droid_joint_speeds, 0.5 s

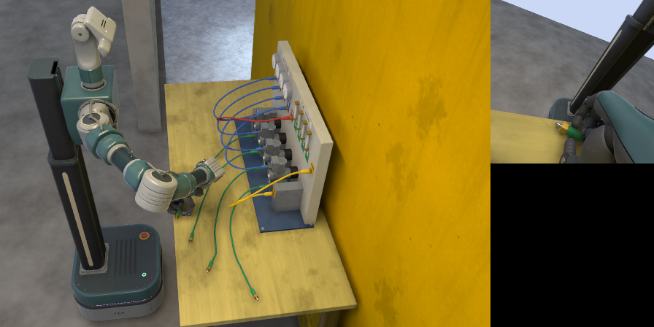R joints 97 60 -125 115 -68 87 70, 301 -259 -3, -8 -23 -97, -95 31 1, 7, tips 18 31 106, 18 63 108, 6 44 74, -10 40 66, -21 39 59. Torso joints 624. Base. Camera 310 -1386 1295, 14 72 -68, 99 -15 5

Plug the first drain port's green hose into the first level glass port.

[-0.05, 0.02, 0.06, 0.00, -0.02, 0.02, 0.01, 0.96, 0.001, 0.006, 0.000, 0.000, -0.004, 0.000, 0.000, 0.000, 0.000, 0.000, 0.000, 0.000, 0.000, 0.000, 0.000, -0.001, 0.000, 0.000, 0.000]
